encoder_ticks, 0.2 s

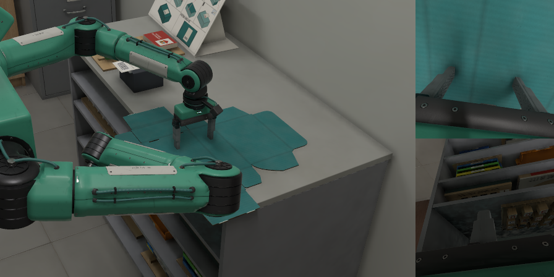R joints 84 20 -109 130 -138 92 -64, 442 -33 741, 54 0 -84, 0 100 0, 0. L joints 87 21 -92 82 88 -87 -29, 646 54 795, 0 -1 -100, -100 1 0, 99. Torso joints 486. Base. Camera -73 -1155 1777, 44 69 -57, 86 -51 5
3002,2281,810,3531,473,3096,1316,0,3038,2282,1006,2985,3044,1064,1723,99,486,0,0,2048

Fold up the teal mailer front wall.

3041,2286,851,3555,530,3116,1307,0,3033,2282,1003,2985,3041,1068,1723,100,486,0,0,2048
